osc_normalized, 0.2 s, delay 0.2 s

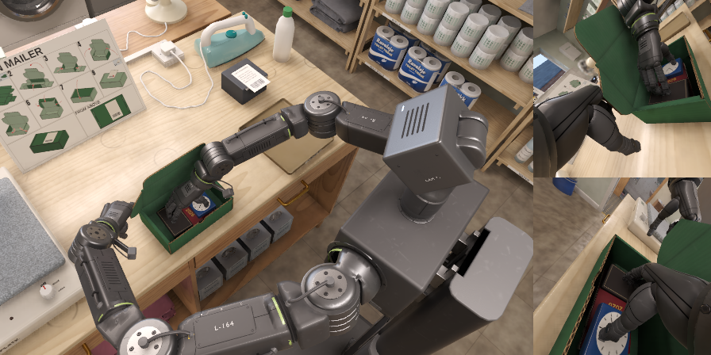R 520 140 897, -1 -4 -100, 35 94 -4, 81, tips 13 -10 103, 18 89 104, 3 89 105, -11 90 102, -24 88 86. L 581 285 963, 17 -20 -97, -49 84 -25, 40, tips 12 -3 105, 13 -75 105, 5 -37 62, -8 -34 55, -18 -33 50. Base. Camera 49 502 1945, 31 -47 -83, -76 -65 9

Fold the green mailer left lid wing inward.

[0.000, 0.000, 0.000, 0.000, 0.000, 0.000, -1.00, 0.001, 0.014, 0.001, 0.000, 0.000, 0.000, 0.000, 0.000, 0.000, 0.000, 0.000, 0.000, 0.000, 0.000, 0.000, 0.017, -0.146, 0.018, -0.005, 0.092, 0.169, -0.01, 0.000, 0.000, 0.000, 0.001, -0.006, -0.001, 0.000, 0.000, 0.000, 0.000, 0.000, 0.000, 0.000, 0.000, 0.000, 0.000, 0.000, 0.000]
